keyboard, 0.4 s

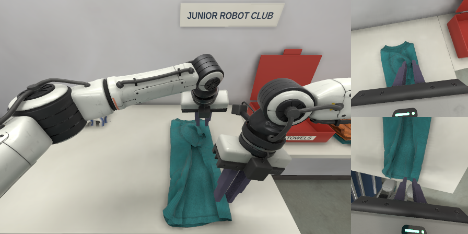R 118 386 161, -19 97 -14, 98 19 -2, 20. L 99 377 418, 12 91 39, 99 -10 -9, 20. Base. Head 0 40. Camera 1249, 0 64 76, 100 0 0

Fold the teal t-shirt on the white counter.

R> d6 r7 w3 L> a4 r7 k1
